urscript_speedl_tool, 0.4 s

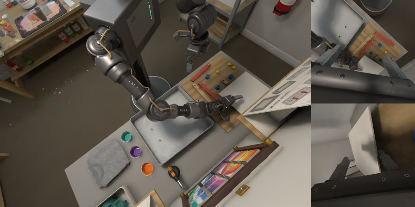R 375 849 330, 85 42 33, -35 90 -27, 76. L 108 560 437, 0 100 0, 48 0 88, 110. Base. Camera 915, -13 92 37, 99 14 0

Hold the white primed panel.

speedl(in_tool([0.006, -0.019, -0.017, 0.12, -0.01, 0.03]), a=5) # right
rq_move(148) # right
speedl(in_tool([0.000, 0.000, 0.000, 0.00, 0.00, 0.00]), a=5) # left
rq_move(0) # left
set_base([0.000, 0.000, 0.000])
